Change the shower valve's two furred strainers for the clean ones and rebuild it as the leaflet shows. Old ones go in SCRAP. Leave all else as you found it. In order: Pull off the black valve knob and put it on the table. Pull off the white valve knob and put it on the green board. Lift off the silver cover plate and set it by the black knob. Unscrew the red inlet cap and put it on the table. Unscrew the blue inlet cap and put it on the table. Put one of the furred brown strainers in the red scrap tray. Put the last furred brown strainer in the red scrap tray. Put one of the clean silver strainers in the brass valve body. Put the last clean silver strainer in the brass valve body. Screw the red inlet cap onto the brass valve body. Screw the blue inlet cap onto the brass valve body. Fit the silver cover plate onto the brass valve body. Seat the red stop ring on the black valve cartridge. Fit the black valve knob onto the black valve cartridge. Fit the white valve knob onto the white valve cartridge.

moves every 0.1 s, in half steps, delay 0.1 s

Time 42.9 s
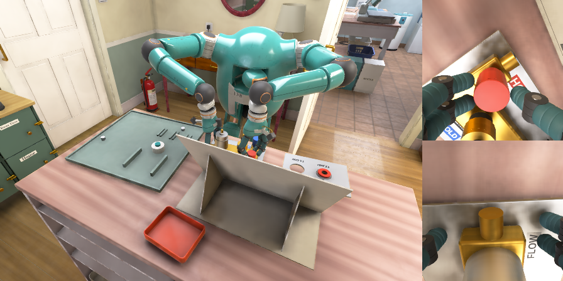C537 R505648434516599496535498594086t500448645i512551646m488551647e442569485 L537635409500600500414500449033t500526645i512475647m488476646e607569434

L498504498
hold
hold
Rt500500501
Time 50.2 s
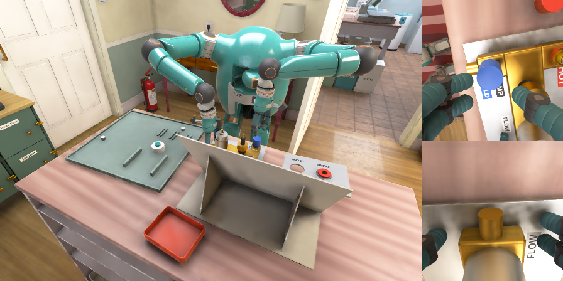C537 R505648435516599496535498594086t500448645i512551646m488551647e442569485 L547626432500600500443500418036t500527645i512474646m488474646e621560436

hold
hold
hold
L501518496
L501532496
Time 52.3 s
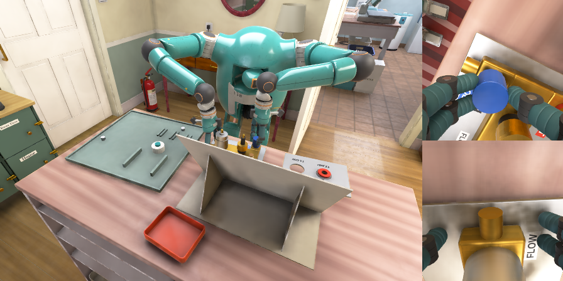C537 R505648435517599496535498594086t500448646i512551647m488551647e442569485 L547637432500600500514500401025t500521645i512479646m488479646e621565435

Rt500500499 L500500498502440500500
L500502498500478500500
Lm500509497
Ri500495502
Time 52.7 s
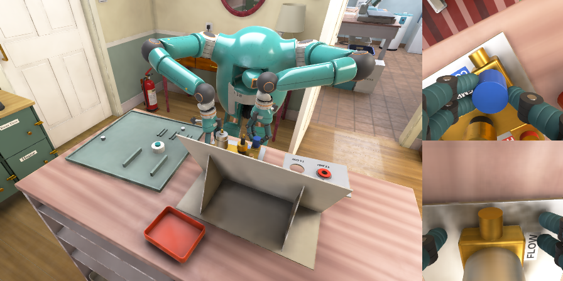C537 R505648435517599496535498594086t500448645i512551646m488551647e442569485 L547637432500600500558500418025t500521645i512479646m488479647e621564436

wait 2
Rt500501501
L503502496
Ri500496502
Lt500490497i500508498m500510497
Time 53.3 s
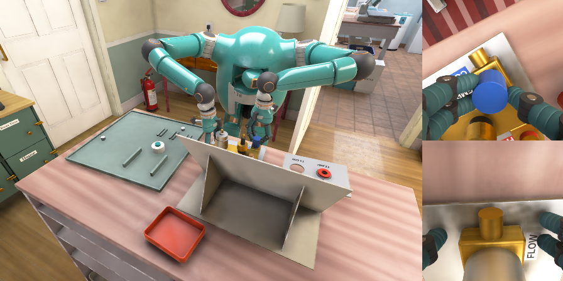C537 R505648435517599496535498594086t500448645i512551646m488551647e442569485 L547637432500600500558500418025t500521645i512479646m488479646e621564436

Lt500489496i500510497m500511497
Lt500487495i500511496m500512496
L500502500t500494498i500506498m500506498
L499502504496500497500t500501500i500500501m500501500
L500502514491500493500t500502500i500498500m500498500
L504502529487500490500t500502500i500497500m500497500
L503502539483500488500
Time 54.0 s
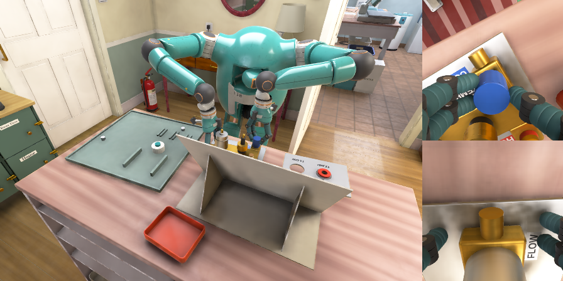C537 R505648434516599496535498594086t500448646i512552647m488551647e442569485 L547637433502600496558496418028t500524645i512479647m488478646e620563435

Rt500499500 L497504540483500488500e458482498
Ri500495502 L485504536483500488500t500495499e444484499
L472504529483500488500t500494498e432490499
L463502517487500490500t500493498e429490503
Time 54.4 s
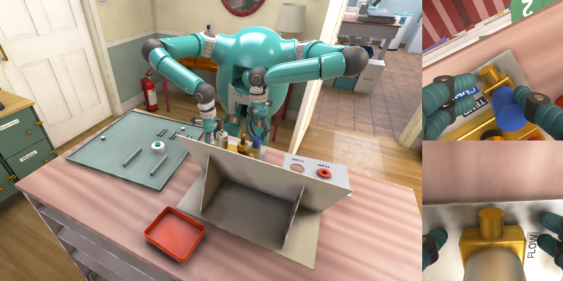C537 R505648434516599496535498594086t500448646i512551647m488551647e442569485 L548637441511598484557480420035t500528646i512477646m488476646e612560435

L455502504493502495500t500493498e443498503
L454500482
L461500463t500501500
Ri500496501 L482502455t500503501
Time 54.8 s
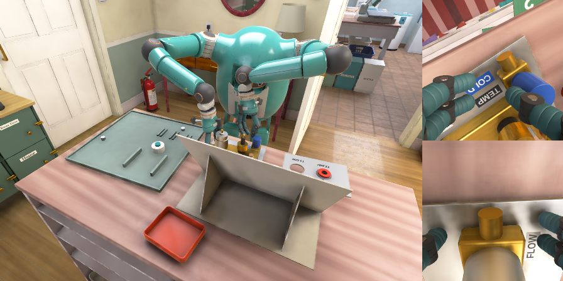C537 R505648435517599496535498594086t500448646i512551647m488551647e443569485 L540638442516596477556472422027t500520644i512477646m488476646e600560436

L516502456t500504501
L540500469t500504501
L554502491t500507502
L549504513t500506502
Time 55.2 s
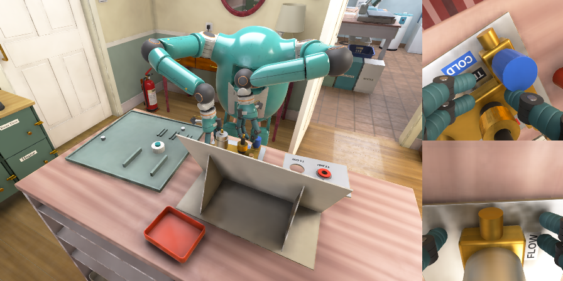C537 R505648434517598496535498594086t500448646i512551646m488551647e442569485 L540637433515596477555473421027t500521644i512477646m488476646e603560435

Ri500495502 L533502529t500501501
Ri500495502 L514500532
L501500534t500497499
L490500533t500495499
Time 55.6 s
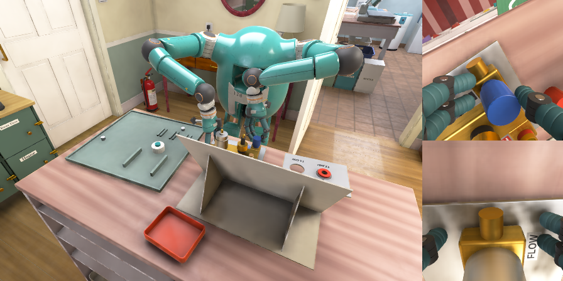C537 R505648434516599496535498594086t500448646i512551646m488551647e442569485 L548637437516596477555472421037t500530647i512477646m488476646e609560435

L476500527t500493498
L465500518t500492498
L455498504t500491498e459496503
L452500484e461496503
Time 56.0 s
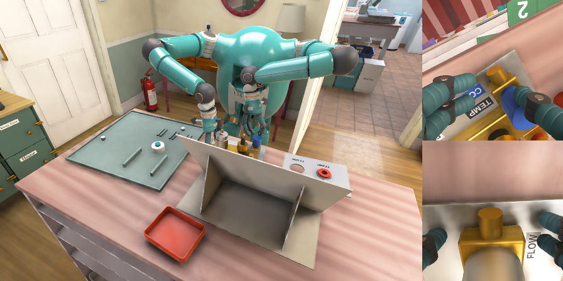C537 R505648435516599496535498594086t500447646i512551646m488551647e442569485 L546637444517596478556472422033t500526645i512477646m488476646e604560435

Ri500496502 L457502460
L482502453
L516500456t500503501i500499500
Rt500500499 L540500469t500504501
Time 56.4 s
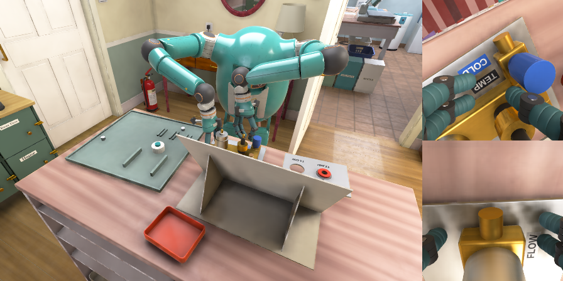C537 R505648435517599496535498594086t500448646i512551646m488551647e442569485 L537637437516596478555472421028t500521644i512477646m488476646e599560436

L552502491t500507502
L552504515t500509502
Rt500499500 L538502531
L516500534
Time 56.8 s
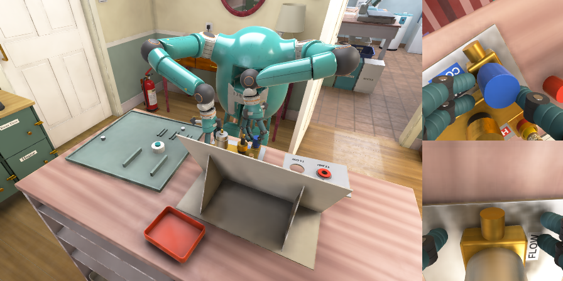C537 R505648434517599496535498594086t500448645i512552646m488551647e442569485 L546637434516596477555473421036t500529646i512476646m488476646e608560435

Rt500500501 L500500534t500497499
L488500531t500496499
L476500525t500494499
L466500516t500492499
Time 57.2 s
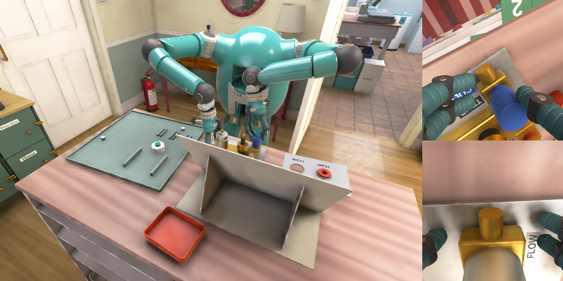C537 R505648435516599496535498594086t500448645i512551646m488551647e442569485 L548637441516596478556472422038t500531646i512476646m488476646e608559435

L455498504t500491498
L450498481t500494499
Ri500497502 L457502460
L482502453t500501500
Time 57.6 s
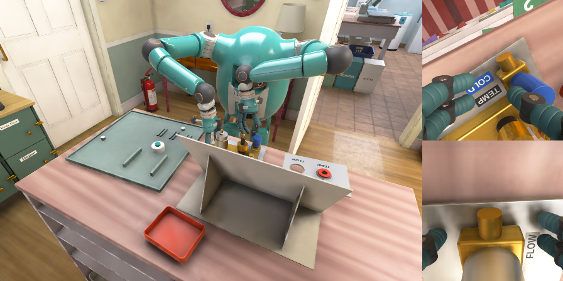C537 R505648435517599496535498594086t500448646i512551646m488551647e442569485 L540637442516596478556472422029t500521644i512476646m488476646e600560436

L516502456t500503501e522496499
L540500469t500504501
L552500491t500507502
L553504513t500507501
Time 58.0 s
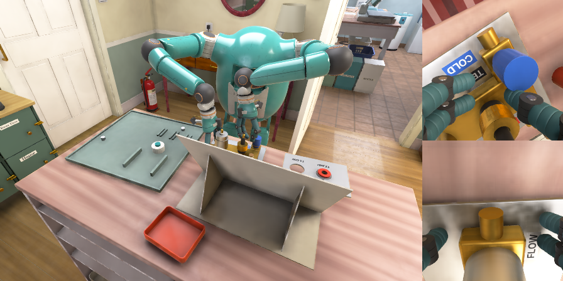C537 R505648434517598496535498594086t500449646i512552647m488551647e442569485 L541636433515596477555473421031t500523645i512476646m488476646e605559435

Rt500498500 L537502529t500501500
Ri500495502 L516496514513498510500t500498499
L504490482539498525500t500496499
L502490468542500530500
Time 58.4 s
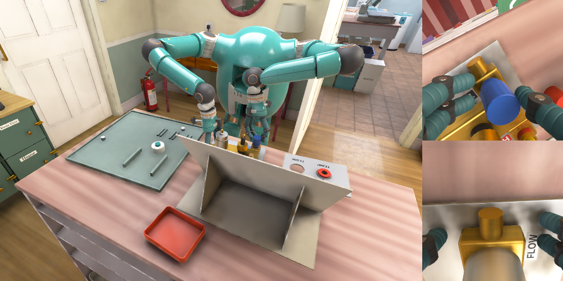C537 R505648435517599496535498594086t500448646i512551647m488551647e442569485 L548636436513597481556477421037t500530646i512476646m488476646e612559435

L501494478t500496499
Lt500498500
L496500499500500500500t500499500
hold
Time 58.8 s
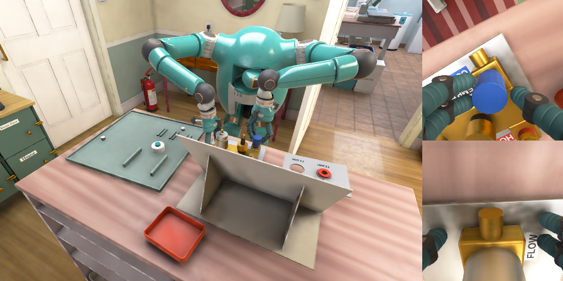C537 R505648435517599496535498594086t500448646i512551647m488551647e442569485 L548635433500600500558500418033t500525645i512476646m488475647e621563436

L500504498t500502500i500499500m500499500
L500508498
L500508498500524500500
L498506498500564500500
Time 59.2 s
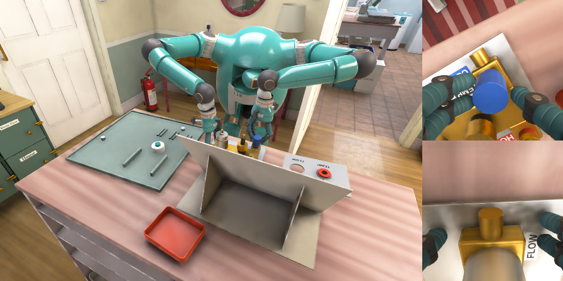C537 R505648435517599496535498594086t500448645i512551647m488551647e442569485 L548635433500600500558500418034t500526645i512475646m488475647e621563436

L498502498500596500500
L498502498500612498500e496502499
L498502498500614498500t500498500i500501500m500502500
L496500497500608500500t500494499i500504499m500505499
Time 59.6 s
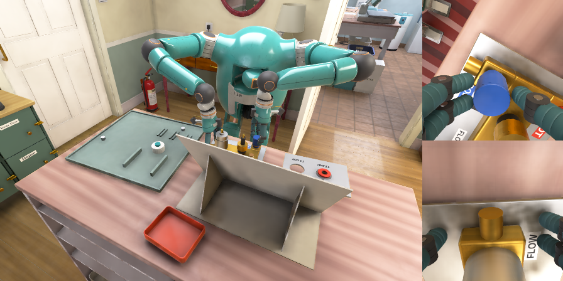C537 R505648435517599496535498594086t500448645i512551647m488551647e442569485 L547636433500600500498500400035t500527645i512475646m488474647e621565436

L498502498500582500500t500493500i500507500m500507500
L498502498500540500500t500497500i500501500m500501500
Lt500496499i500502499m500503499
L500502500t500490496i500506498m500508497
